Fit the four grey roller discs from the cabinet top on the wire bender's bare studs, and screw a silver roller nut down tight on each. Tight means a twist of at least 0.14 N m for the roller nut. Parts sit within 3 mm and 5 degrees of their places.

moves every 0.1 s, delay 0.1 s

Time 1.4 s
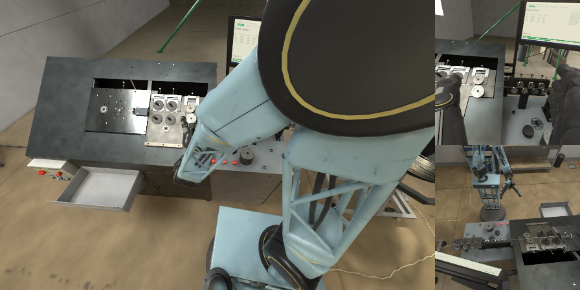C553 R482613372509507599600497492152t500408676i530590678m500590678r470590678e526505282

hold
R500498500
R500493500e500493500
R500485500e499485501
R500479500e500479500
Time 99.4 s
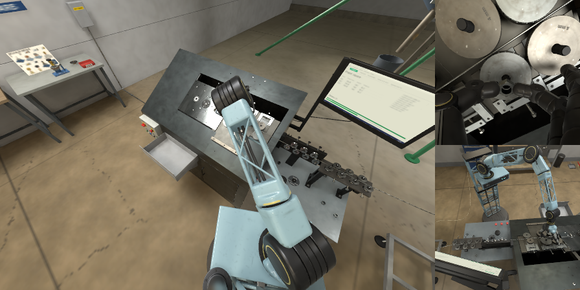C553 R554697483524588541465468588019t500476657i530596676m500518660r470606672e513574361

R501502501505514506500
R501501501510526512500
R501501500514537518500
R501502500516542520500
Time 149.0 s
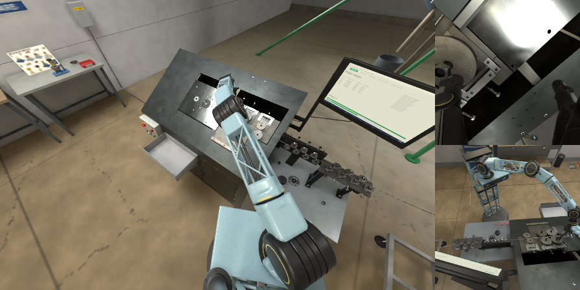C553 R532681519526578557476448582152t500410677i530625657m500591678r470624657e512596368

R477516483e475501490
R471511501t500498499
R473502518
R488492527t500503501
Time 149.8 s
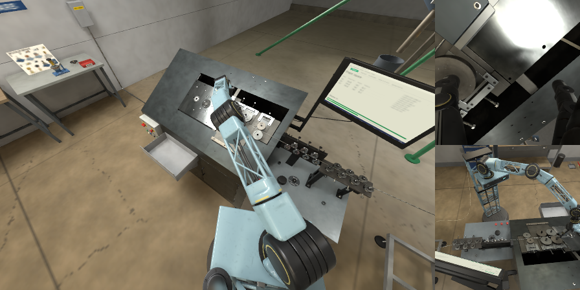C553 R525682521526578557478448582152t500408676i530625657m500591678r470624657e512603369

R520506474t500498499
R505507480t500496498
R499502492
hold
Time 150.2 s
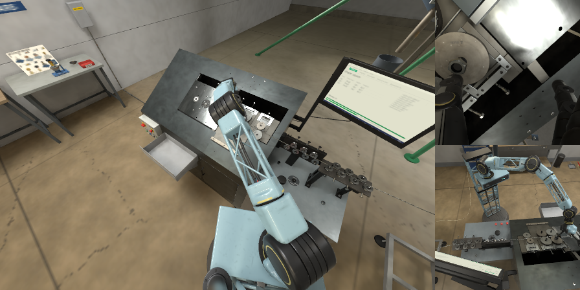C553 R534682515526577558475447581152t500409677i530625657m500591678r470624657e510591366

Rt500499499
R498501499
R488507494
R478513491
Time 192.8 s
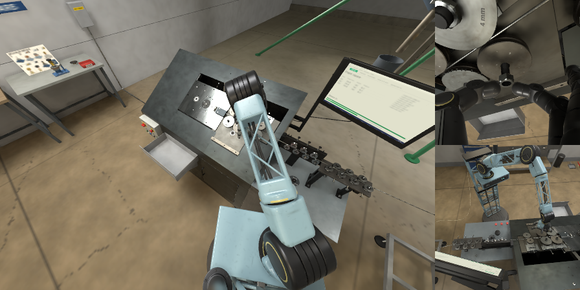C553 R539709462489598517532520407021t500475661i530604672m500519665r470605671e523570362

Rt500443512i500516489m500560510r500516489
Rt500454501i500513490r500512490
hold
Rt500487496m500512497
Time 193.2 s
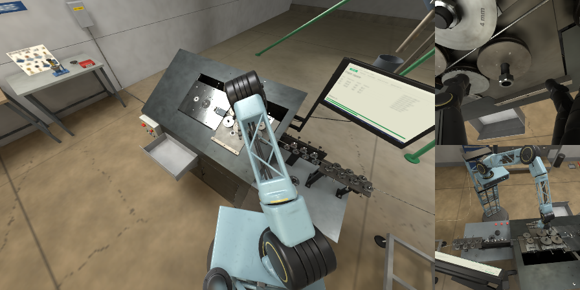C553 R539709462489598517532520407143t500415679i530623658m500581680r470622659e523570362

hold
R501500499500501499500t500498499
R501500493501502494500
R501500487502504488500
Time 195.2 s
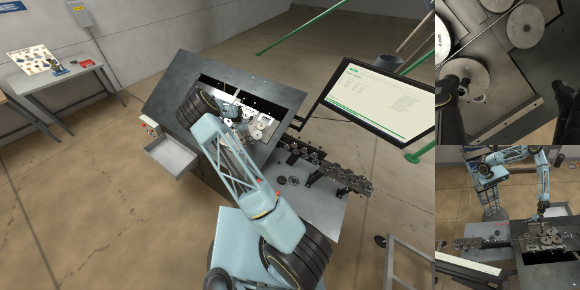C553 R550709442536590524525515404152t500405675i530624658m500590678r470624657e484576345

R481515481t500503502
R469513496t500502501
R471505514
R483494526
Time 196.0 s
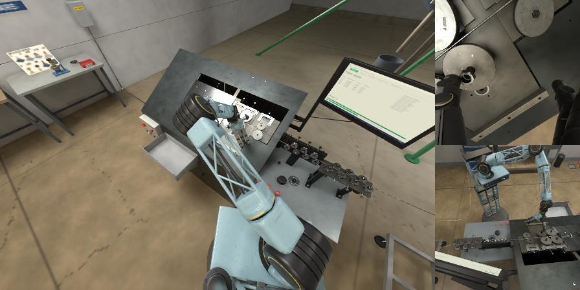C553 R545710446536590523526513404152t500405675i530624658m500590678r470624657e481580344

R517505475
R500514472t500504502
R481516481t500505502
R467514495t500506503
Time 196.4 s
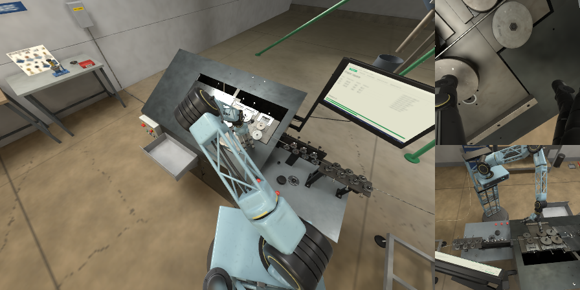C553 R550712437536590524523516404152t500403674i530624658m500590678r470624657e484575344

R465507513t500503501
R479495527
R502486528t500495498
R521484520t500495498
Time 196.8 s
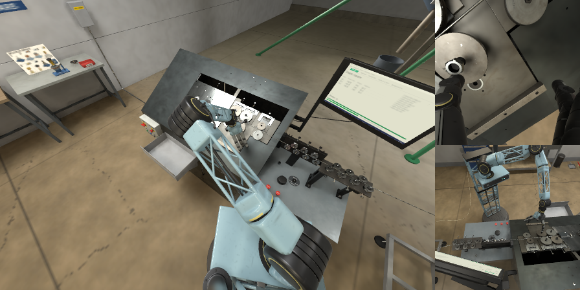C553 R540713443536590523525514404152t500411677i530624658m500590678r470624657e478581342

R529489503t500497499
R530496487
R517506475
R500514472t500504502
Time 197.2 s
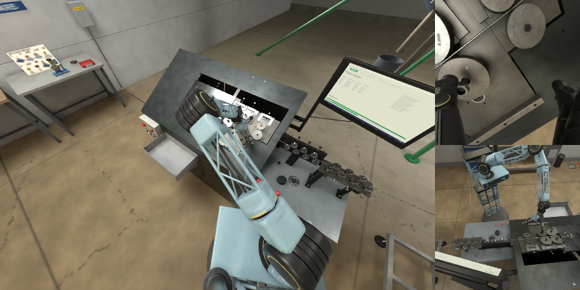C553 R551710443536590523526514404152t500403674i530624658m500590678r470624657e484577345

R481516481t500506503
R467514495t500506503
R465506513t500503501
R480494526t500498499
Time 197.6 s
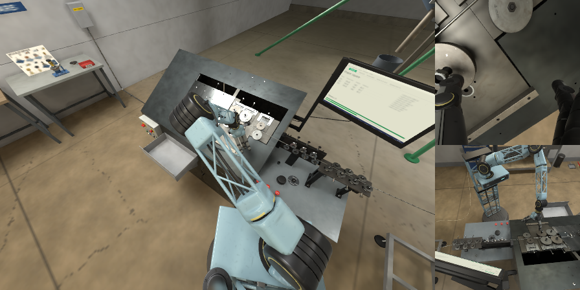C553 R543716437536590523524515404152t500413678i530624658m500590678r470624657e480578342

R502487527t500495498
R521485520t500494498
R530489504
R530496487
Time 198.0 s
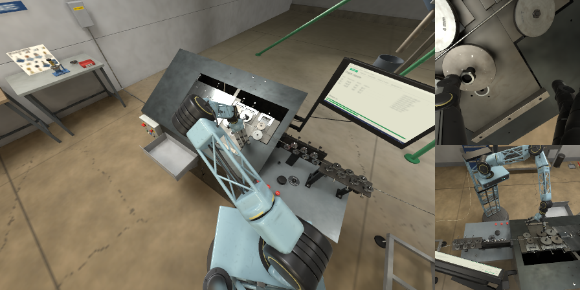C553 R545711446536590523526514404152t500405675i530624658m500590678r470624657e481581344

R516506475
R499513471t500504502
R481516481t500505502
R468514495t500506502
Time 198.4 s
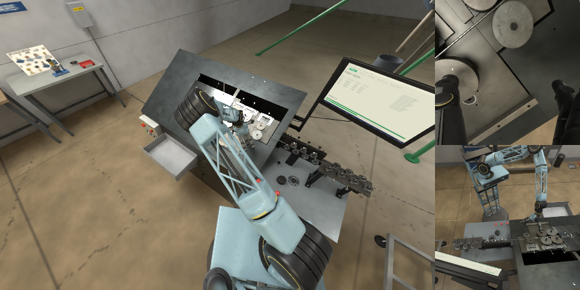C553 R550713437536590523523516404152t500405675i530624658m500590678r470624657e483576344

R466506513
R480495526
R502487527t500494497
R521485520t500494498
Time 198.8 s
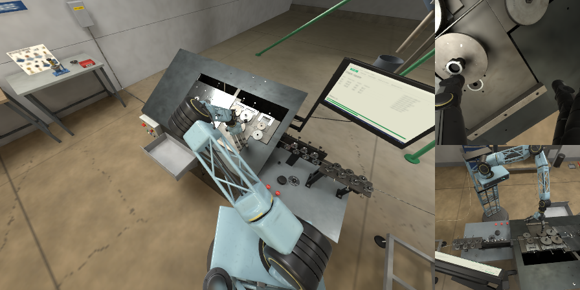C553 R540714443536590523525514404152t500411677i530624658m500590678r470624657e478582342

R530489504
R530496486
R515506475
R499513472t500504502
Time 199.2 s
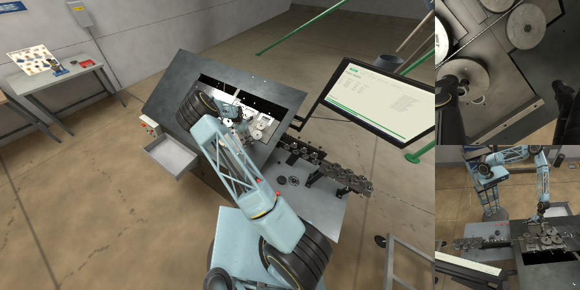C553 R551711443536590523526514404152t500403674i530624658m500590678r470624657e484578346

R480516481t500505502
R468514495t500506502
R465506513t500502501
R478496525t500498499
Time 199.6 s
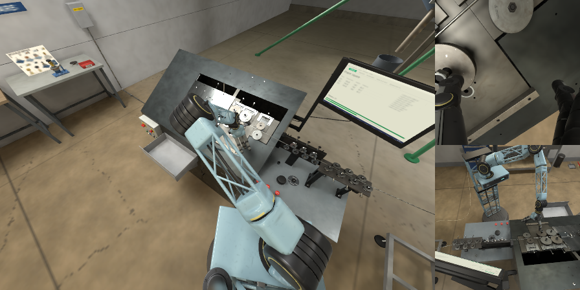C553 R543716437536590523524515404152t500413678i530624658m500590678r470624657e480578343

R491494520t500494498
R500498507t500495498
hold
hold
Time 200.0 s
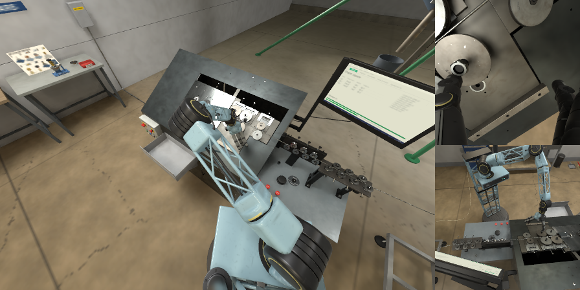C553 R539715443536590523525514404152t500408676i530624658m500590678r470624657e477583343

hold
hold
R512493508
R523487514
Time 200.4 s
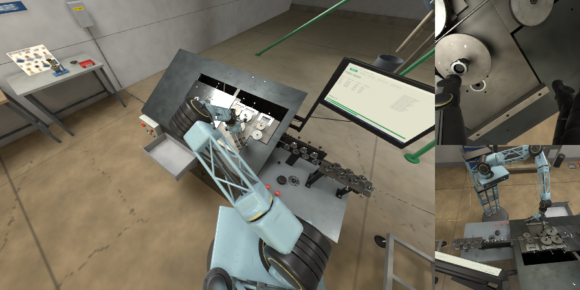C553 R540714444536591523526514404152t500407676i530624658m500590678r470624657e478583343

R529490504
R529497486
R515506474t500502501
R499513472
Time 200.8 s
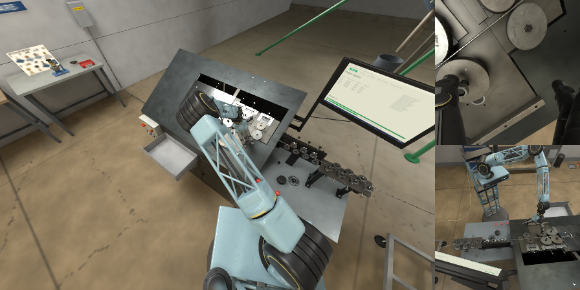C553 R551711443536590523526514404152t500404675i530624658m500590678r470624657e484579346

R481516481t500505502
R469513496
R470504514
R482495526t500496499
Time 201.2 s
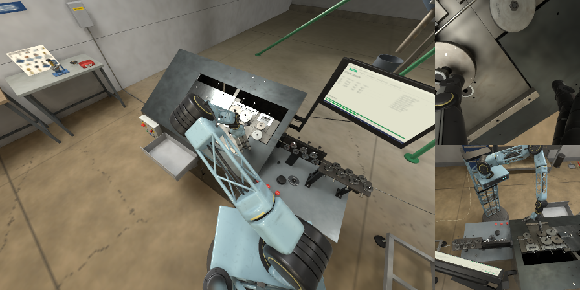C553 R544717438536591523525514404152t500413678i530624658m500590678r470624657e480579343

R502487528t500493497
R520485520t500494497
R529488503t500496498
R530496486
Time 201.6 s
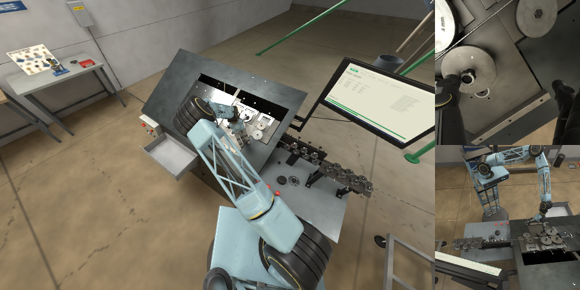C553 R546712447536590523526514404152t500406675i530624658m500590678r470624657e481583345

R516506475
R499513472
R480516481t500504502
R468514495t500504502
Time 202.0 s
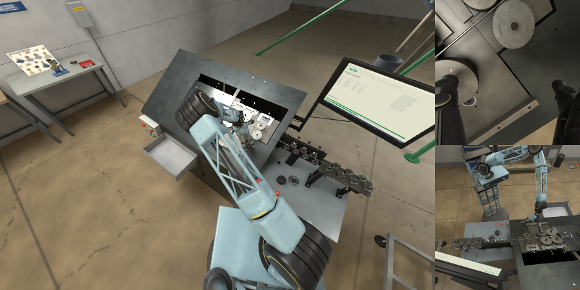C553 R551714438536590523523515404152t500404674i530624658m500590678r470624657e483577345

R466506514t500501501e487515496
R479495527t500498499
R501486528t500494497
R521485520t500494497
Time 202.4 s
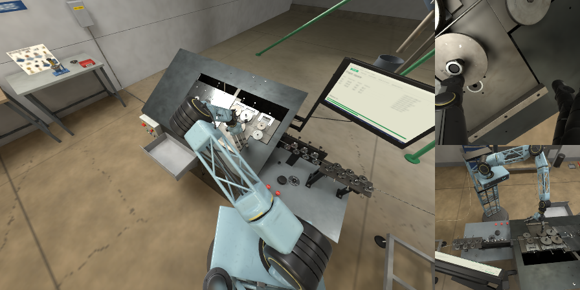C553 R541715444536590523525514404152t500411678i530624658m500590678r470624657e479582343

R529489503
R529496487
R516506475
R499514472t500503502
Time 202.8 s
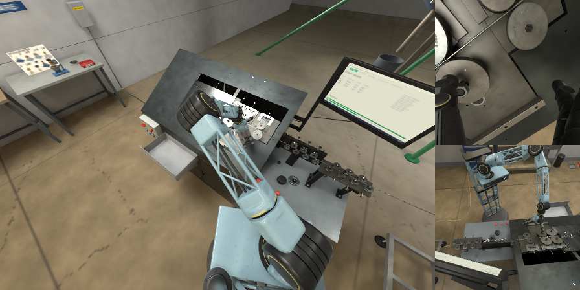C553 R551712444536590523526514404152t500403674i530624658m500590678r470624657e484579347

R480516481t500504502
R468513496t500503501
R470504514
R482495526
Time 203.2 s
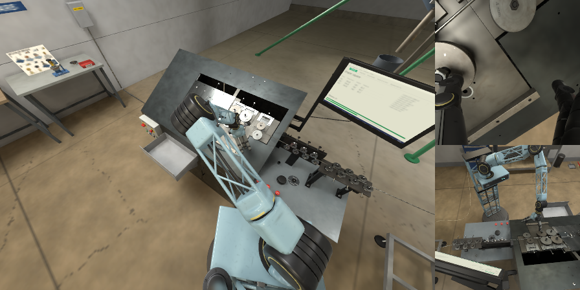C553 R544717438536591523525514404152t500412678i530624658m500590678r470624657e480579344

R502486528t500494498
R519485520t500495498
R529488504t500496498
R530496487
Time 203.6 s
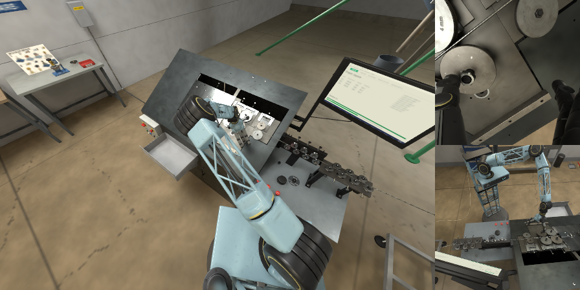C553 R546712447536590523526514404152t500405675i530624658m500590678r470624657e481583345

R516506475t500502501
R498513472t500504502
R480516481t500504502
R468513496t500503501
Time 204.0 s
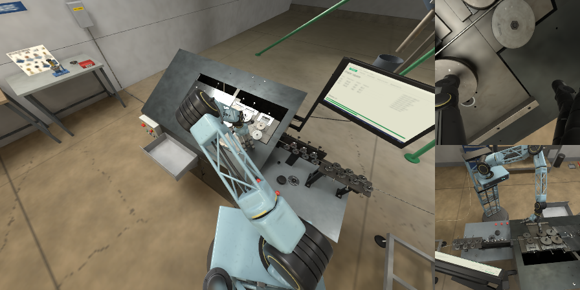C553 R551715438536590523524515404152t500407676i530624658m500590678r470624657e484577346

R470504514
R482494526t500497499
R502487528t500494498
R519485520t500495498
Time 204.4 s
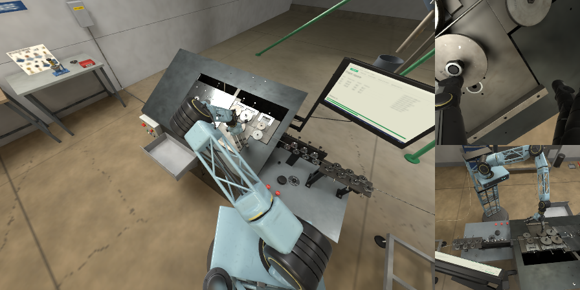C553 R541716444536590523526514404152t500410677i530624658m500590678r470624657e479583343

R529488504
R529496487
R516506475t500502501
R499513472t500504502
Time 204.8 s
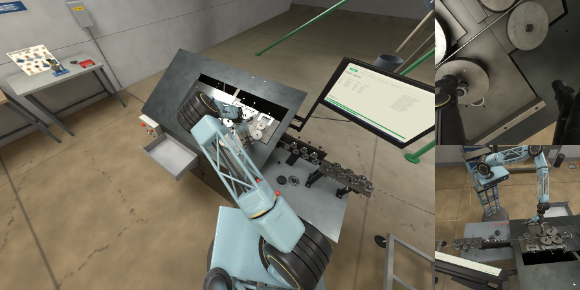C553 R551712444536590523526514404152t500403674i530624658m500590678r470624657e484580347

R480516481t500505502
R468515493t500505503
R474508501t500501501
Rt500498500
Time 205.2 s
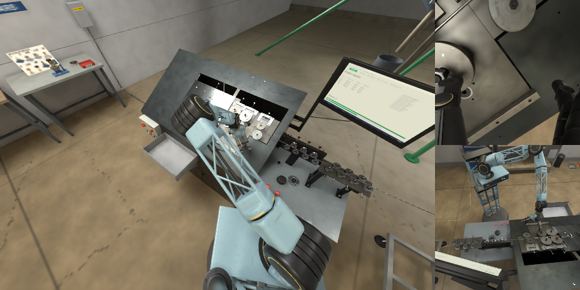C553 R544718437536590523525515404152t500410677i530624658m500590678r470624657e480580344

Rt500499499
Rt500499499
hold
hold
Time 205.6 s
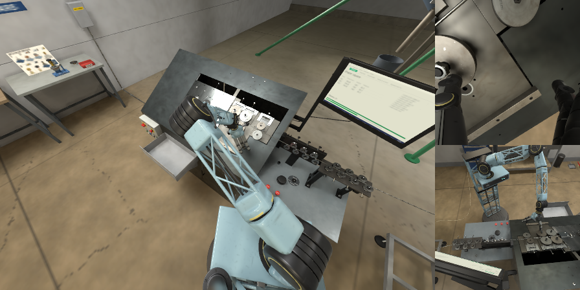C553 R543718438536590523525514404152t500408676i530624658m500590678r470624657e479581343

hold
R500500500
R499501500
hold
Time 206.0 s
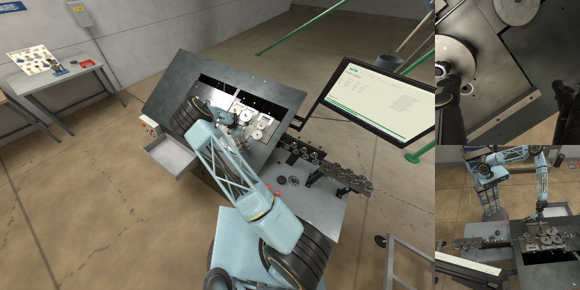C553 R543718438536590523526514404152t500407676i530624658m500590678r470624657e479581343

hold
hold
R494496513
R491491526
R502487527
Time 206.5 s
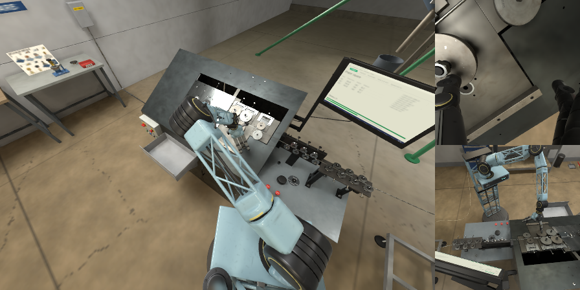C553 R542718440536591523525514404152t500408676i530624658m500590678r470624657e478582343

R519485520
R529489502
R529496486
R515506474
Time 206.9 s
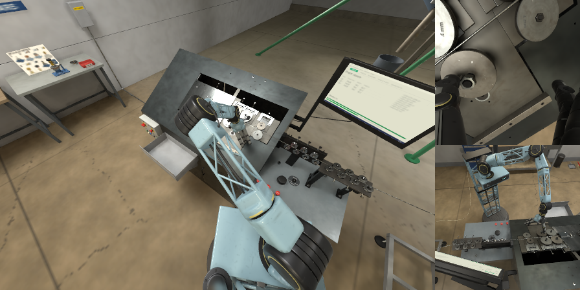C553 R547713447536590523526514404152t500404674i530624658m500590678r470624657e483582346

R499514471t500505503
R481516480t500506503
R467515494t500507503
R464507513
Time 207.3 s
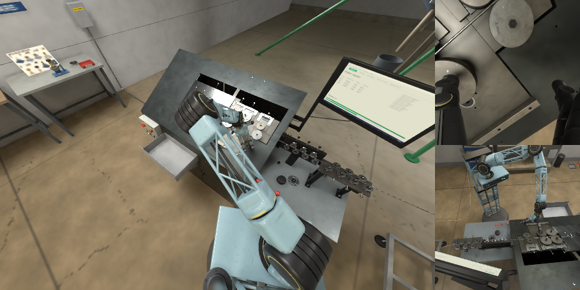C553 R550716438536590523522516404152t500407676i530624658m500590678r470624657e481579345

R479495526
R503488526t500496498
R522485518
R528490502t500497499
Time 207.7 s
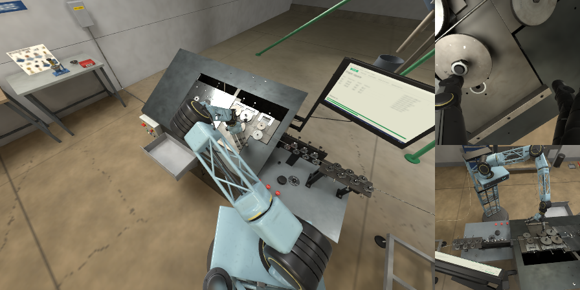C553 R542715446536590523525514404152t500410677i530624658m500590678r470624657e479585344

R528497486
R516506474
R501514471t500505503
R481517480t500507503
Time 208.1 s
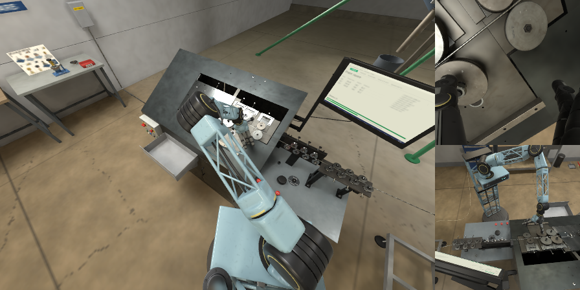C553 R552713443536590523525515404152t500402673i530624658m500590678r470624657e484579347

R467515494t500507503
R462509511t500506502
R477497526
R501487527t500494498
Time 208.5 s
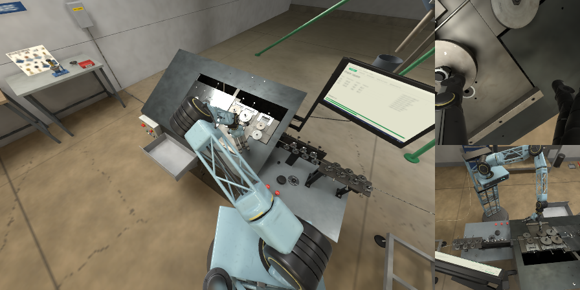C553 R543718440536590523523515404152t500415679i530624658m500590678r470624657e478583343

R522485518t500495498
R529490502t500496498
R529497486
R516506475
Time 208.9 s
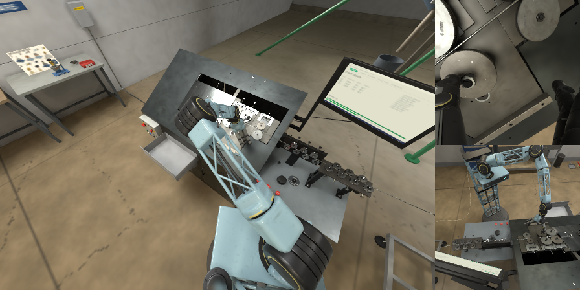C553 R547713447536590523526514404152t500405675i530624658m500590678r470624657e482583347

R501514470
R481517479t500506503
R467515494t500506503
R464508512t500503502
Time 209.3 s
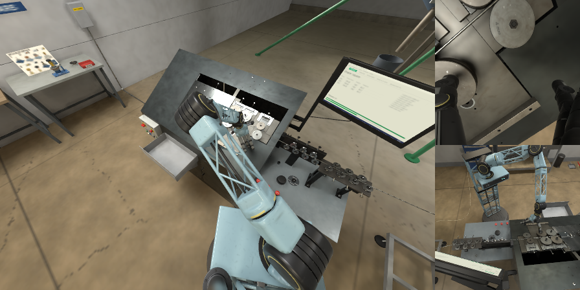C553 R550716439536590524522516404152t500407675i530624658m500590678r470624657e481580345

R479496526
R501487527t500494498
R521485519t500496498
R529490502t500497498
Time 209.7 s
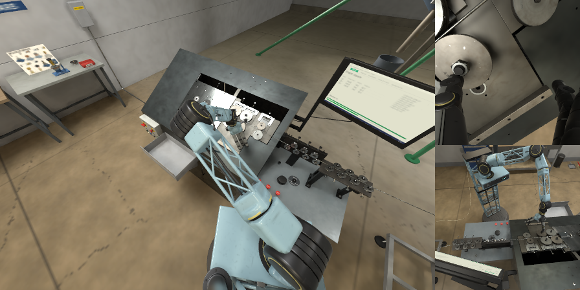C553 R542716446536590523525514404152t500410677i530624658m500590678r470624657e479586345

R529497486
R515506474
R499514470
R481516480t500505502
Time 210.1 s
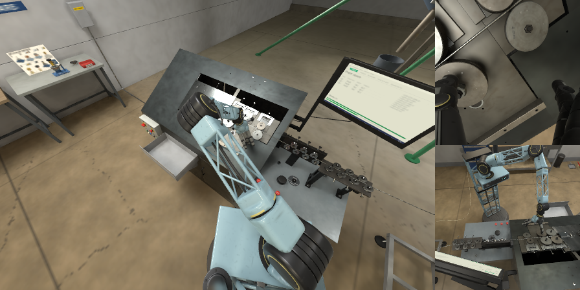C553 R552714443536590523525515404152t500403674i530624658m500590678r470624657e484580347

R467515494t500505503
R464508512t500502501
R478496525t500497499e495513502
R501487527t500493497
